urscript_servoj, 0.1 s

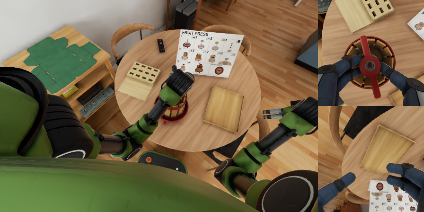R joints 30 7 125 -11 -90 -140, 491 -440 998, 30 13 -95, -38 92 1, 52, tips 0 -35 132, 12 34 133, -12 34 133. L joints -33 7 126 -13 -89 160, 492 50 1008, 25 31 -92, 77 -64 0, 25, tips 0 21 144, 12 -23 146, -12 -21 146. Torso joints 635. Base. Camera 92 16 1619, 41 12 -90, 29 -96 0
servoj([0.5221, 0.1251, 2.1796, -0.1960, -1.5692, -2.4387]) # right
rq_move(150) # right
set_thumb([0.000, -0.035, 0.132]) # right
set_index([0.012, 0.034, 0.133]) # right
set_middle([-0.012, 0.034, 0.133]) # right
servoj([-0.5738, 0.1144, 2.2065, -0.2277, -1.5593, 2.7867]) # left
rq_move(204) # left
set_thumb([0.000, 0.021, 0.144]) # left
set_index([0.012, -0.023, 0.146]) # left
set_middle([-0.012, -0.021, 0.146]) # left
set_torso([0.635])
set_base([0.000, 0.000, 0.0000])

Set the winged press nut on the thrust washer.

set_thumb([0.000, -0.034, 0.132]) # right
set_index([0.012, 0.035, 0.133]) # right
servoj([-0.5715, 0.1100, 2.1984, -0.2225, -1.5527, 2.7909]) # left
rq_move(233) # left
set_thumb([0.000, -0.001, 0.134]) # left
set_index([0.012, -0.002, 0.139]) # left
set_middle([-0.012, -0.004, 0.140]) # left
set_base([0.000, 0.000, 0.0004])
